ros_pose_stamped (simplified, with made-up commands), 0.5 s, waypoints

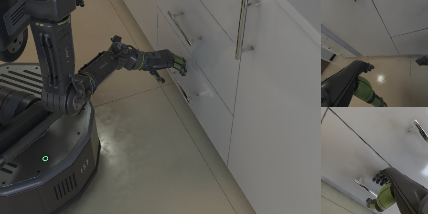R 390 -360 225, 22 -32 -92, 67 -63 38, 52, tips 14 13 124, 21 80 125, 4 81 125, -12 81 122, -27 83 109. L 358 -34 394, 0 0 -100, -100 0 0, 96, tips 15 12 123, 21 -106 124, 4 -106 125, -13 -107 122, -28 -104 102. Camera -762 -859 1420, 62 29 -73, 41 -91 -2
right_pose: {position: {x: 0.3899, y: -0.3603, z: 0.2250}, orientation: {x: 0.903, y: 0.381, z: 0.043, w: 0.194}}
right_gripper: {position: 0.0520}
right_thumb: {thumb_x: 0.0145, thumb_y: 0.0134, thumb_z: 0.1240}
right_index: {index_x: 0.0210, index_y: 0.0802, index_z: 0.1253}
right_middle: {middle_x: 0.0040, middle_y: 0.0805, middle_z: 0.1251}
right_ring: {ring_x: -0.0124, ring_y: 0.0811, ring_z: 0.1217}
right_little: {little_x: -0.0275, little_y: 0.0829, little_z: 0.1094}
left_pose: {position: {x: 0.3579, y: -0.0340, z: 0.3943}, orientation: {x: -0.707, y: 0.707, z: 0.000, w: 0.001}}
left_gripper: {position: 0.0960}
left_thumb: {thumb_x: 0.0150, thumb_y: 0.0120, thumb_z: 0.1231}
left_index: {index_x: 0.0211, index_y: -0.1056, index_z: 0.1242}
left_middle: {middle_x: 0.0040, middle_y: -0.1062, middle_z: 0.1253}
left_ring: {ring_x: -0.0126, ring_y: -0.1069, ring_z: 0.1215}
left_little: {little_x: -0.0282, little_y: -0.1044, little_z: 0.1022}

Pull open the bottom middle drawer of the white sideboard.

right_pose: {position: {x: 0.3955, y: -0.3623, z: 0.1831}, orientation: {x: 0.903, y: 0.381, z: 0.043, w: 0.194}}
right_gripper: {position: 0.0530}
right_thumb: {thumb_x: 0.0150, thumb_y: 0.0135, thumb_z: 0.1244}
right_index: {index_x: 0.0210, index_y: 0.0811, index_z: 0.1256}
right_middle: {middle_x: 0.0041, middle_y: 0.0804, middle_z: 0.1259}
right_ring: {ring_x: -0.0125, ring_y: 0.0809, ring_z: 0.1217}
right_little: {little_x: -0.0274, little_y: 0.0831, little_z: 0.1096}
left_pose: {position: {x: 0.3578, y: -0.0339, z: 0.3938}, orientation: {x: -0.707, y: 0.707, z: 0.000, w: 0.001}}
